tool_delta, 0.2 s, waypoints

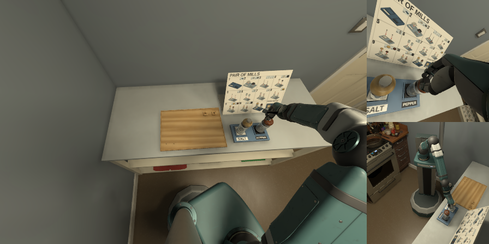R 475 666 391, -1 100 0, 49 1 87, 16, tips 16 30 124, 24 60 126, 6 63 125. Base. Head 62 62. Camera 885, 0 88 47, 100 0 0

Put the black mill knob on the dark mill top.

R472523500499500505486t501511497i499494498m500494498 B500500500
